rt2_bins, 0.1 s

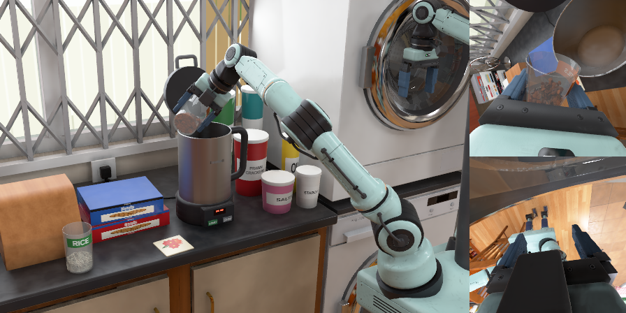R 286 -173 385, 0 0 -100, 0 -100 0, 94. L 484 457 335, 48 42 -77, -47 -62 -63, 73. Camera -896 1090 813, 81 -46 -36, -48 -88 2

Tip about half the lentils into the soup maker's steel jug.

0 128 128 128 128 128 128 0 129 127 128 132 132 128 92
